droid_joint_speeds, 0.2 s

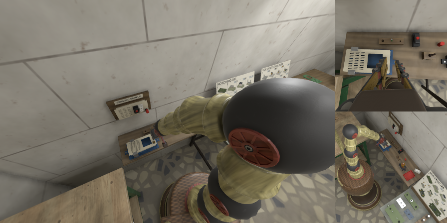R joints -28 8 -5 145 -10 8 17, 435 208 1014, 37 17 -91, 35 -94 -3, 25. Torso joints 224. Camera 50 183 1712, 64 -10 -76, -15 -99 0

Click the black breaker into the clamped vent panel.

[0.41, 0.27, -0.02, -0.32, 0.85, 0.13, -1.15, 0.75, -0.017]
